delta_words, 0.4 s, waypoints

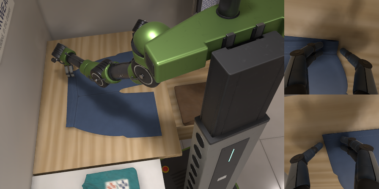R -69 1269 1338, 0 100 -1, 12 -1 -99, 45, tips 0 -32 145, 12 30 146, -12 30 146. L -481 1268 1172, 0 100 -1, -12 1 99, 44, tips 0 31 146, 12 -30 147, -12 -30 147. Base. Camera 1453, -4 79 61, 100 5 0

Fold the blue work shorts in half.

R down 4 near 5 tipnear 2 tipright 1 close 12t500507500i500495500m500493500 L right 1 down 5 near 4 tipnear 2 close 15t500490500i500507500m500507500 B500500500
